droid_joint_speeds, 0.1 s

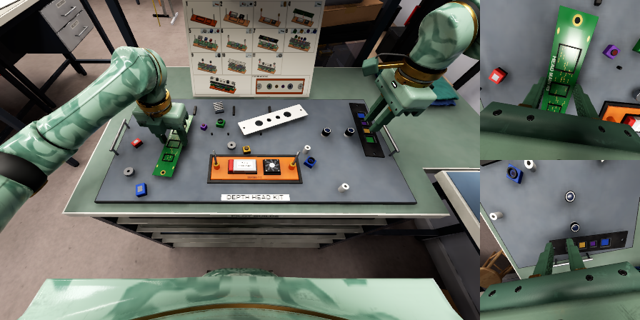R joints 115 62 -106 104 -116 101 -80, 496 -333 112, 0 1 -100, 100 -1 0, 25. L joints 65 35 -54 105 117 -140 -77, 497 188 39, 1 1 -100, -12 -99 -1, 51. Torso joints 254. Base. Head 0 58. Camera 172 0 453, 53 0 -85, 0 -100 0

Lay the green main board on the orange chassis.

[0.00, -0.01, 0.00, -0.01, 0.00, 0.00, 0.00, 0.77, 0.82, -0.07, -0.64, 0.16, 0.54, 0.18, 1.49, 0.63, 0.000, 0.000, 0.000, 0.00, 0.00, 0.00]
